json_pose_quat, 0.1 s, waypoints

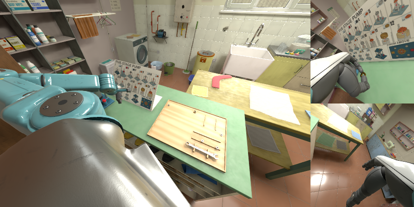R 371 -450 1142, 0 0 -100, 97 -24 0, 96, tips 15 -12 123, 21 106 124, 4 106 125. L 204 583 1009, 0 -1 -100, -37 -93 1, 5, tips 18 -32 107, 18 -60 108, 6 -44 63. Base. Head 53 45. Camera 89 65 1458, 43 57 -70, 80 -60 0
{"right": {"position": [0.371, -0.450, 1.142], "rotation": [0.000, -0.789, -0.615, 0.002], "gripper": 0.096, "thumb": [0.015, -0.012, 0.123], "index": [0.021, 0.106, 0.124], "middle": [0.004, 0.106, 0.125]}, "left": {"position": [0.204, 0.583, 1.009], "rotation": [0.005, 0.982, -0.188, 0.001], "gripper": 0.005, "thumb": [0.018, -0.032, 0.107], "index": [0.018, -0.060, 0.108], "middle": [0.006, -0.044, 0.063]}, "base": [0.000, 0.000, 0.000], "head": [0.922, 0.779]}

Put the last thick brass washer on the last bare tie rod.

{"right": {"position": [0.371, -0.449, 1.142]}, "left": {"position": [0.165, 0.645, 1.025], "rotation": [0.003, 0.999, -0.036, 0.000], "gripper": 0.000, "thumb": [0.018, -0.037, 0.104], "index": [0.019, -0.053, 0.105]}, "head": [0.915, 0.780]}
